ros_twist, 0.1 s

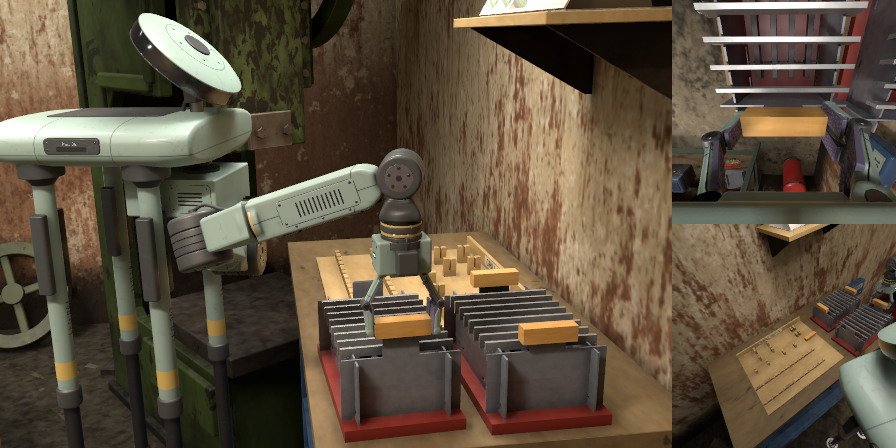R 631 -353 177, 0 1 -100, 94 35 0, 89. Base. Camera 775 -1408 630, -22 94 -26, 98 22 -3

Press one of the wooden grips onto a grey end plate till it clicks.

twist: {linear: {x: 0.003, y: 0.001, z: -0.025}, angular: {x: 0.00, y: 0.00, z: 0.00}}
gripper: {position: 0.080}
cmd_vel: {linear: {x: 0.000, y: 0.000}, angular: {z: 0.00}}
